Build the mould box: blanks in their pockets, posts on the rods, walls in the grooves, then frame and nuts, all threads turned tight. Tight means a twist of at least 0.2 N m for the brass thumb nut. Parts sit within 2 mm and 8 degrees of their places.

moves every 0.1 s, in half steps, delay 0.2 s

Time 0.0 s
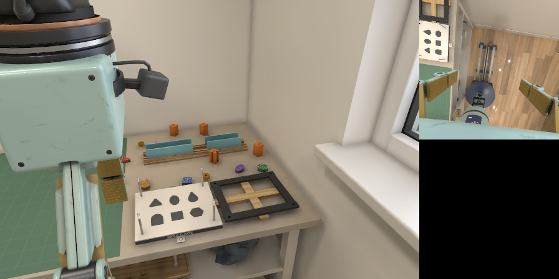C530 R467573309500600500522500403176e386403300

hold
R501500498
R500500496 B500500501
R499500493500502500500 B501500503
R498500490 B502500505
R497500486500502500500 B502500506
R496500483500504500500 B503500507
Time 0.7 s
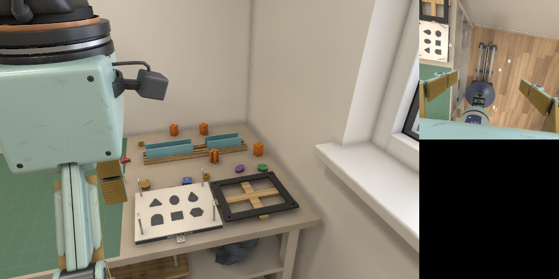C530 R467573309500600500522500402176e386403300

R495500481500504500500 B503500509
R496500479500504500500 B503500511
R495500473500504500500 B504500512
R494500471498504499500 B505500513
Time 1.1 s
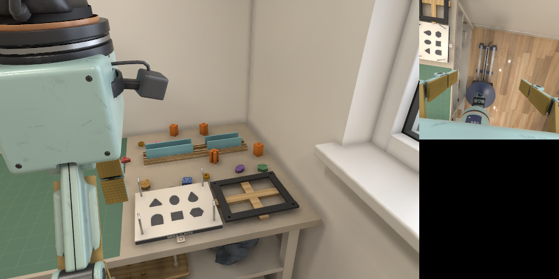C530 R467573309500600500522500402176e386402300

R494500471497506501500 B505499514
R492500467499506502500 B505499515
R492500462500506500500 B505500516
R492500464500508500500 B506500518
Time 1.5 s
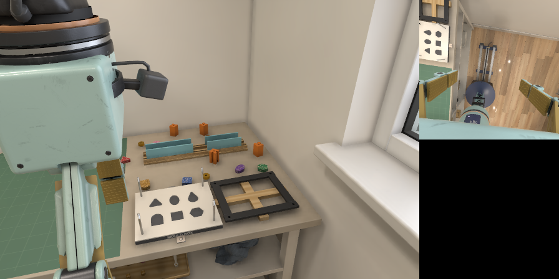C530 R467573309500600500522500402176e387402300

R492500460497508501500 B506499519
R492500457497508501500 B507499519
R490500457500508500500 B507499520
R490498457500508500500 B507499521
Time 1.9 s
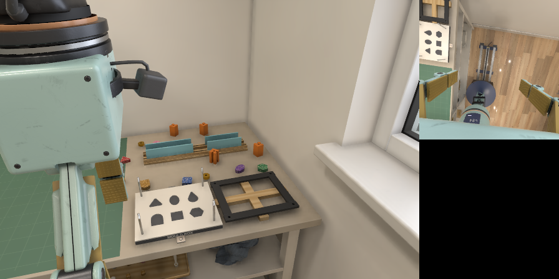C530 R467573308500600500522500402176e388401300

R491500453497508501500 B507499522
R488500455497510501500 B508499523
R489500452497510501500 B508498524
R489500452500510500500 B508498524
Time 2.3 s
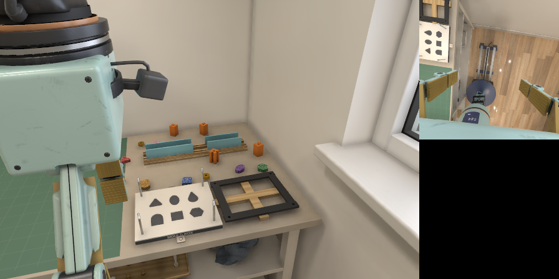C530 R467573309500600500522500402176e388400301

R489502450500510500500 B508499524
R488500452497510500500 B507498524
R488500450497508500500 B507497524
R489500450499508502500 B508498524
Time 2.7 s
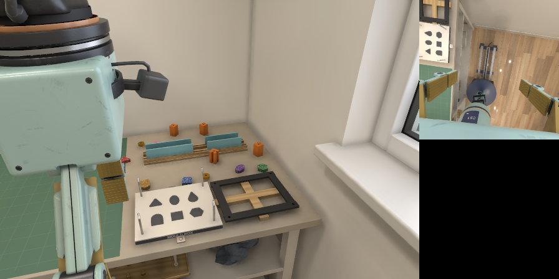C530 R467573309500600501522501402176e389400302

R488500451499510502500 B508498525
R489500451497510500500 B507497525
R487498451497510500500 B507497524
R488500454497510500500 B508498524
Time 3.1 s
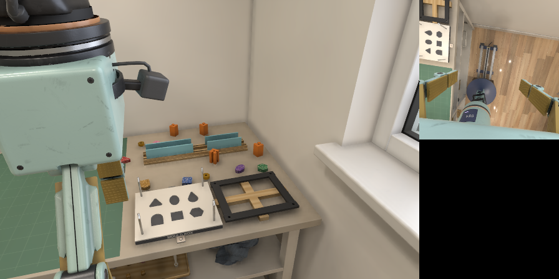C530 R467573309500600501522501402176e390399302

R489502454499510501500 B507497524
R490500456499510501500 B506497523
R489498455497508500500 B507498523
R489500461497508500500 B507497523
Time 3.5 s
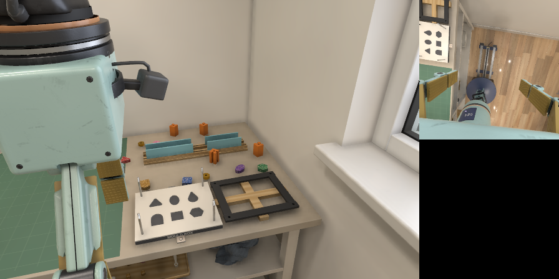C530 R467573308500600501522501402176e391398303

R492500459497508500500 B506496522
R492500460500508500500 B505497520
R490500464500508500500 B505498520
R491500464498508501500 B505498519
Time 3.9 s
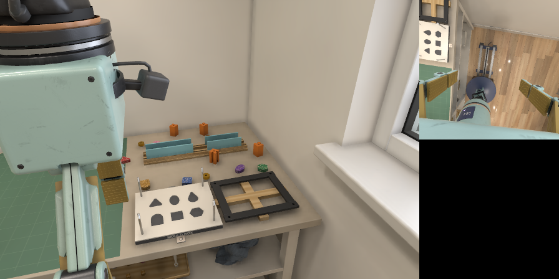C530 R468573309500600500522500403176e392398303

R492500468498508501500 B505497518
R492500470497506500500 B504497517
R494500469497506500500 B504498516
R494500475498506501500 B504498514
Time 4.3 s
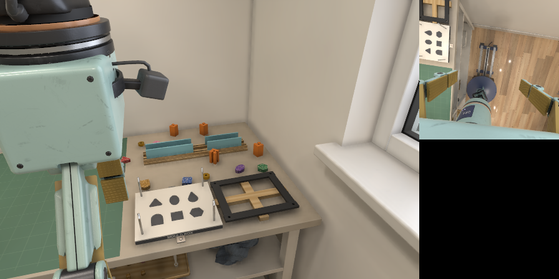C530 R467573309500600501522501402176e392397304

R495500476498506501500 B503497513
R497500478500504500500 B503498512
R495500482500504500500 B503499511
R496500483498504501500 B502498510
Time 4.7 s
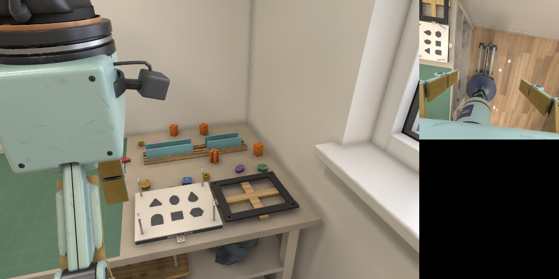C530 R468573309500600500522500402176e393397304

R496500483 B501498508
R496500491500502500500 B502499506
R497500492 B502500505
R498500494500502500500 B501500504
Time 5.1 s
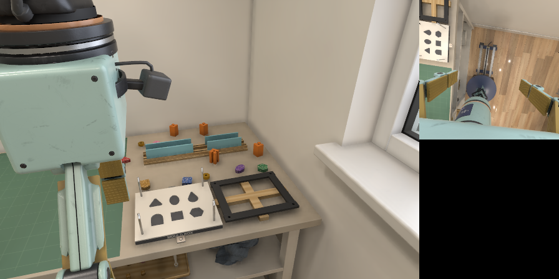C530 R467573309500600500523500403176e393397305

hold
R499500498
hold
hold
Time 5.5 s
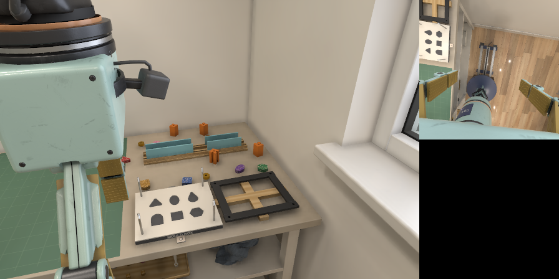C530 R467573309500600501522501403176e393397305

hold
E488500
E461500
E428500
E401500
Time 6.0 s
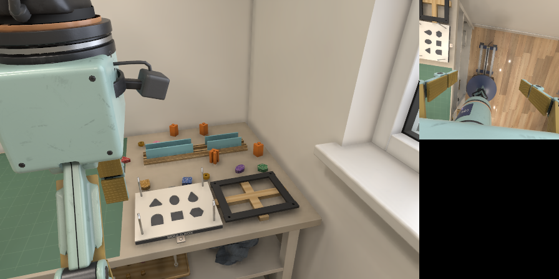C530 R467573309500600500522500403176e393397305

E391500
E401500
E429500
hold
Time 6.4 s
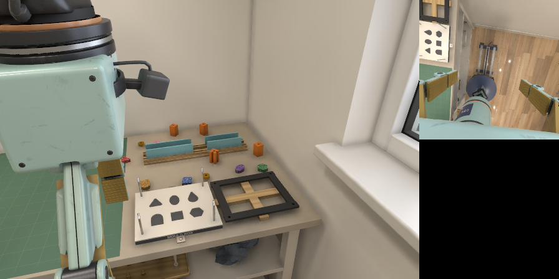C530 R467573309500600500522500403176e393397305

hold
hold
hold
hold
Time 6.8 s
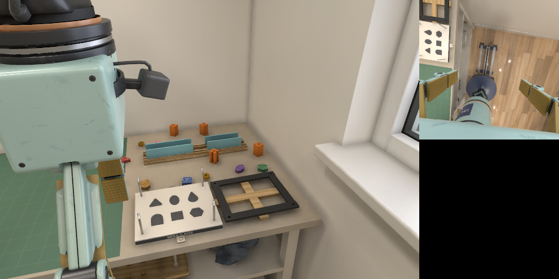C530 R467573309500600500522500403176e393397305

hold
R499500502500500500460
R500504511500496500460
R503510525500492500460
R503522549500488500460
R505530571500482500460
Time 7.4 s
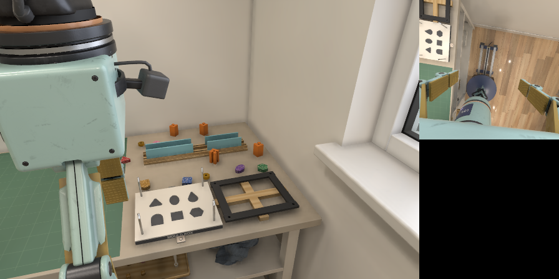C530 R467574312500600500525500403159e394397306

R507538592500474500460
R508544603503470499460
R507548612504468500460
R506548613504468500460
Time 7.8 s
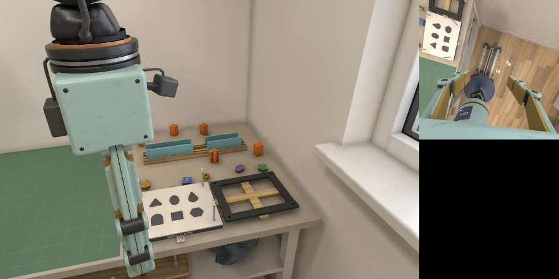C530 R469582330500600498542499409101e403400316

R508546614506468500460
R509546612506468500473
R507548612506468500500
R506548613506468500500
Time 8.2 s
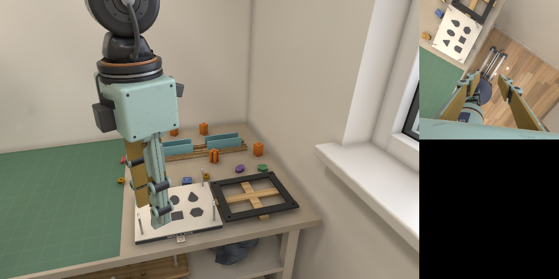C530 R470592355499600498563499422046e415407331

R507548612507468499500
R508546614507468499500
R508548614506468500500
R508548614506468500500
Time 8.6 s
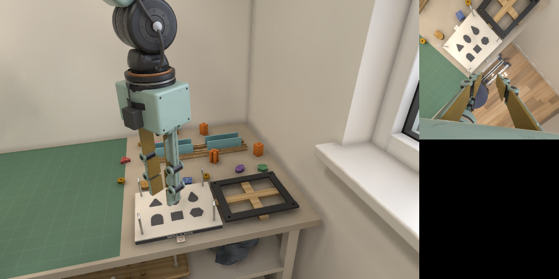C530 R472603379500600498580499439046e423416349

R508548614507468499500
R508546614505468498500
R509546612504468500500
R508548614506468500500
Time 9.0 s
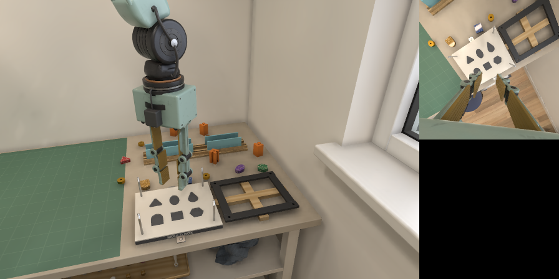C530 R474613403500600498592500460046e428426367

R508548614507470499500
R509548612507470499500
R509546608505470498500
R510546600505470498500
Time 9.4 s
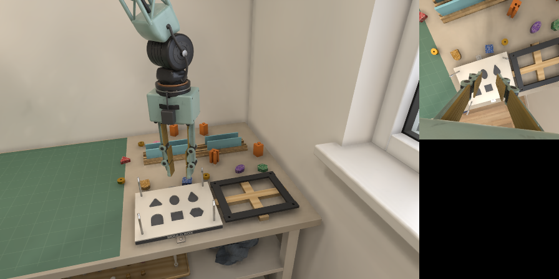C530 R475623428499600498598501483046e432439385

R505550576505478498500
R506556548505486498500
R503548523
R503536508
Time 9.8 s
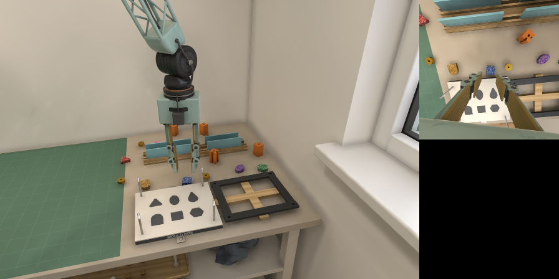C530 R476634444500600498600500500046e434451397

R501516498504500500500
hold
hold
R502500501
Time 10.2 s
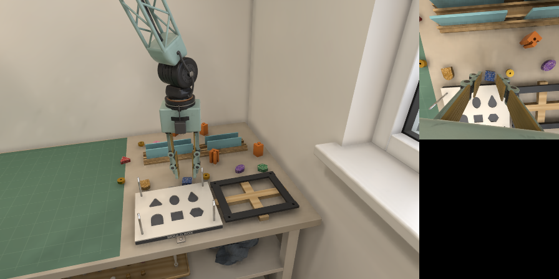C530 R476639445500600500600500501046e436454399

hold
hold
hold
R502510501
R504520502500502500500
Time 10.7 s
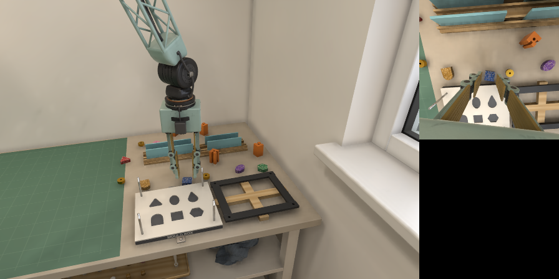C530 R477639445500600500600500500046e436454399

R504526502
R500524500
hold
R500506500
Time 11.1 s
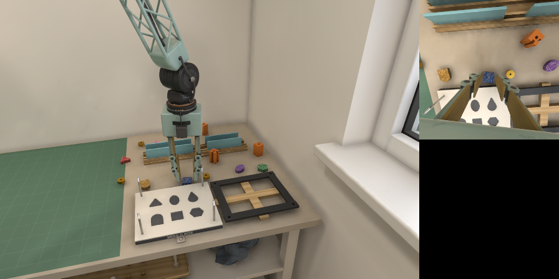C530 R477644446500600500600500500046e438458401

hold
R500500500500500500460
R500500500500500500460
R500498500500500500460
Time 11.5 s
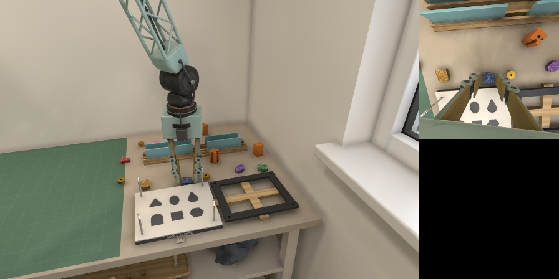C530 R477645446500600500600500500045e438458401

R500500500500500500466
hold
hold
hold
hold
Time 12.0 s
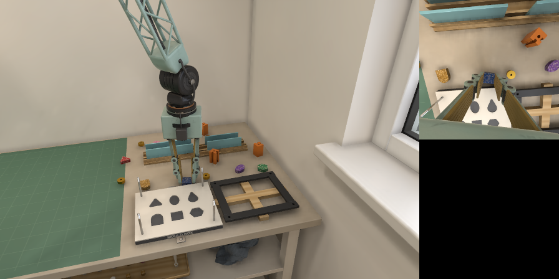C530 R477645446500600500600500500033e438458401

R500488500
R501470498
R499444487500498500500
R497430471500496500500
R493434440499492502500
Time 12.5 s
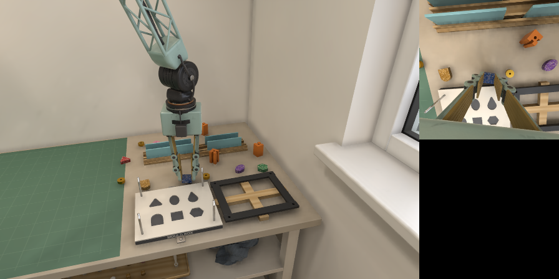C530 R477638445500600501600500500033e436453398

R489454413499488502500
R487476392499486502500
R486490383497484501500
R486502383495484502500
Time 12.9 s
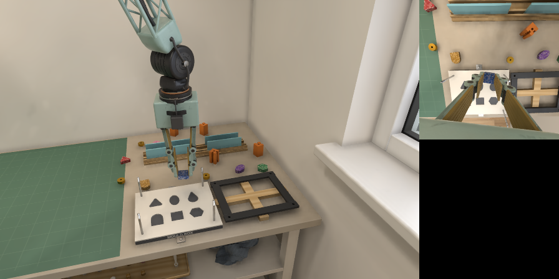C530 R475627427501600502600499508033e433440385

R487510392495486502500
R488532419495490502500
R493552449496492500500
R496552479
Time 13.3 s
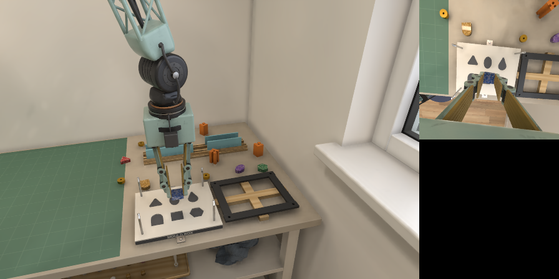C530 R472630405500600502598499519033e438436375

R499538493
R500518500
hold
hold
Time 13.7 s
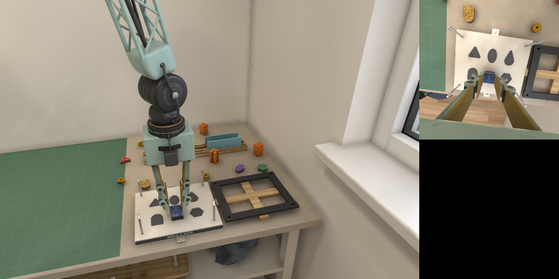C530 R472638402500600500598500521033e442442378

hold
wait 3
R500506500
R500512500
R500514500
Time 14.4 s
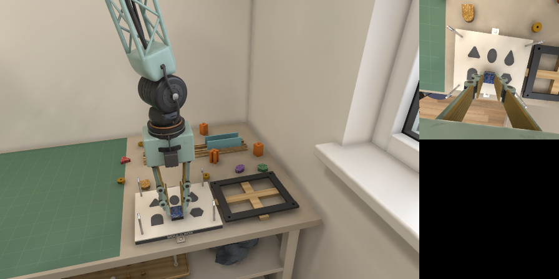C530 R472638402500600500598500521033e443442378

R500512500
hold
hold
hold
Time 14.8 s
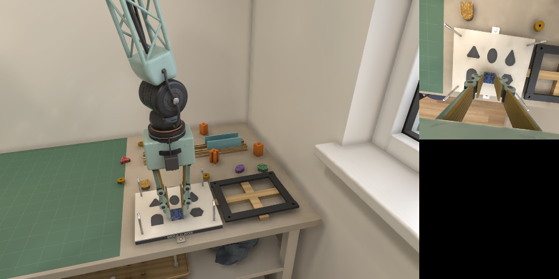C530 R472641402500600500598500521033e444444379

hold
R499500502500500500510
R500500500500500500509
hold
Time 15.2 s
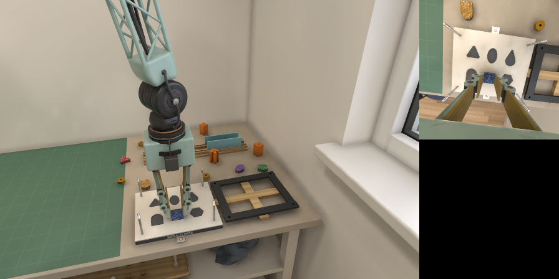C530 R472641402500600500598500521033e444444379

hold
hold
hold
hold
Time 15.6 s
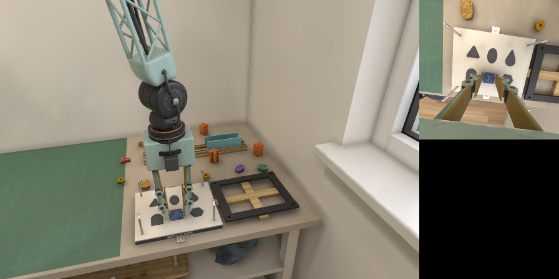C530 R472641402500600500598500521042e444444379

hold
R500486500
R501468503
R506440507500502500500
R515420515499506502500
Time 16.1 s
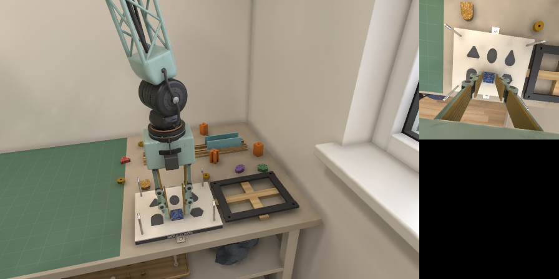C530 R472638402500600500598500521042e442442378

R531418535499514502500
R551432559499522502500
R569462579499530502500
R580488588500534500500
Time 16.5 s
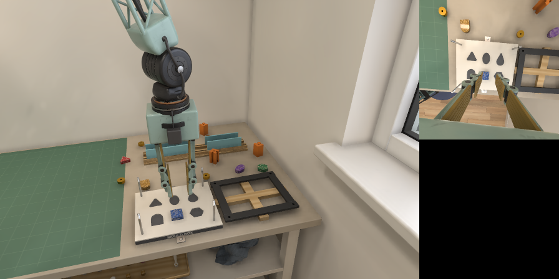C530 R478621410500600500599500511042e435433373

R584506594500536500500
R585506597501538498500
R585506597502538496500
R584508599503536497500
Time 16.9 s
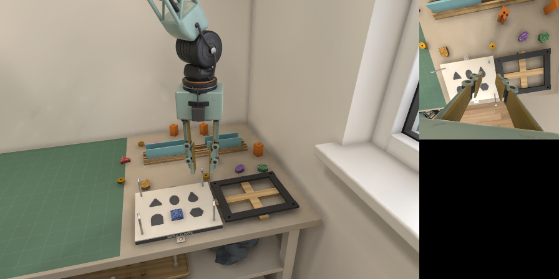C530 R496620429498600499599502484042e441444381

R585510597504536495500
R584512594504536495500
R575526586504534495500
R565546573504528495500
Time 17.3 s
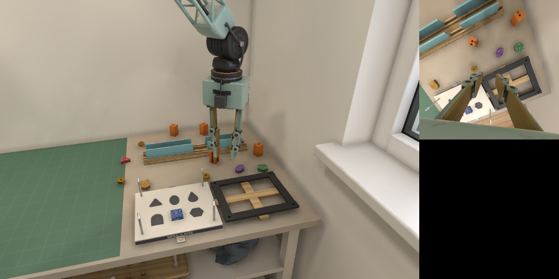C530 R514621450498600498591501458042e449459391

R544570551504520495500
R525582528504510495500
R510570513504504495500
R502546505
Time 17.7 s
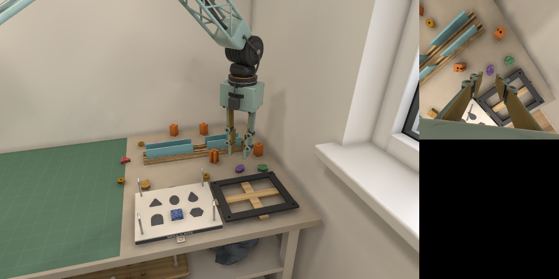C530 R524634461498600498583501444042e457477399

R500520500
hold
hold
hold
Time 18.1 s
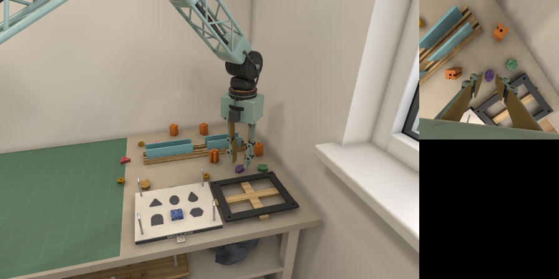C530 R524640461499600500583500444042e458480400

hold
hold
R499510502500498500500
R501520503500496500500
R501528503500496500500
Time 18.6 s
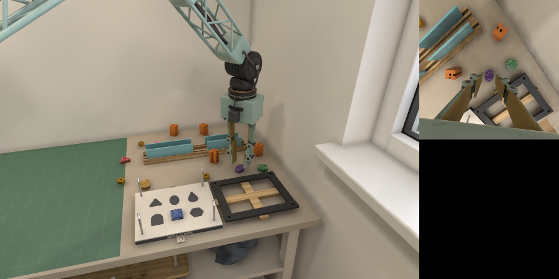C530 R524640461500600500583500444042e458480400

R500524500
R500514500
hold
hold
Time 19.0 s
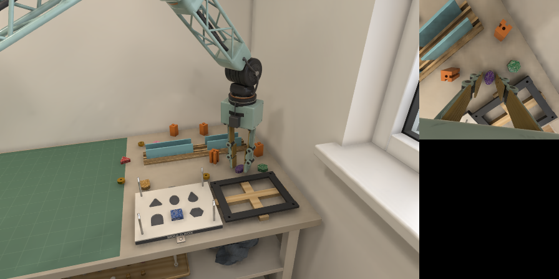C530 R524645462500600500584500446042e459483402

R500500500500500500460
R500500500500500500460
R500500500500500500460
R500500500500500500464
hold
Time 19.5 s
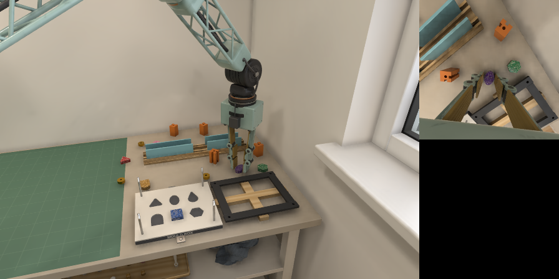C530 R525645462500600500584500446029e459483401

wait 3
R500488500
R498470499
R494442498500498500500
R490420493500494500500
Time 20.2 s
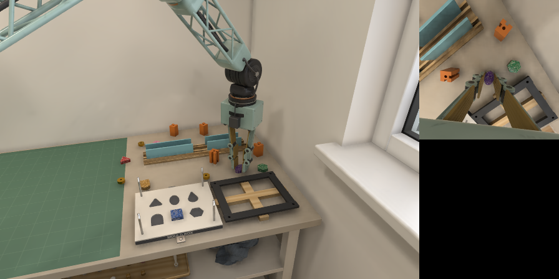C530 R525644462500600500584500446029e458481401

R473406478500488500500
R455408463499480502500
R431430447497470503500
R416460436497462503500
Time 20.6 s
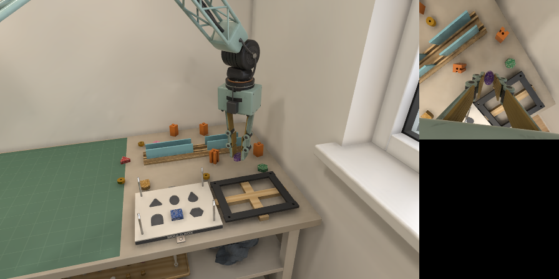C530 R520626458501600501587500451029e451464394

R406484430497458503500
R403492426496456505500
R403500426496456505500
R404502425496458505500
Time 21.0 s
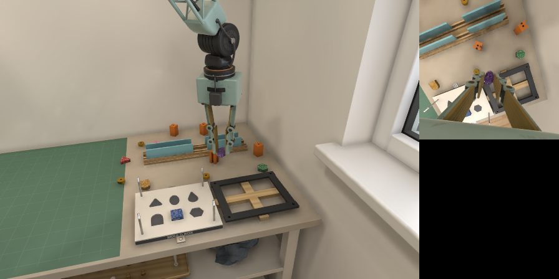C530 R502618445502600502598498479029e440446386

R404502425496458505500
R407510428496458505500
R420534438496464505500
R436560451497470503500
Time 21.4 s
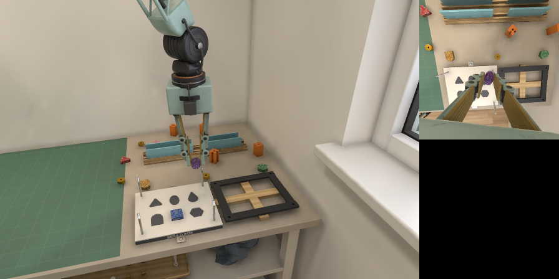C530 R481618429502600502599498511029e431435380

R459580470497480503500
R477582484497490503500
R492564492
R499538497
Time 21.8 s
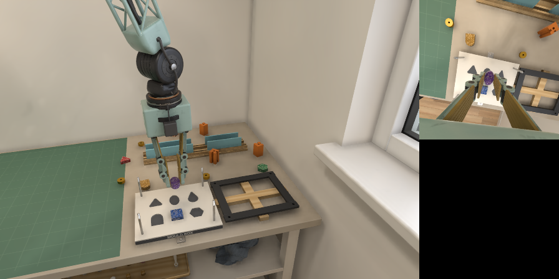C530 R469632419501600501595499530029e434441385

R500516500
hold
hold
hold
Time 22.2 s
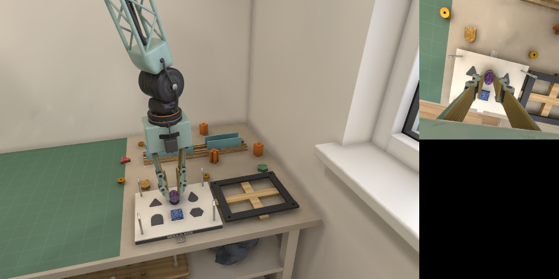C530 R468639419500600500595500530029e437445388

hold
R500506500
R500512500500498500500
R500514500
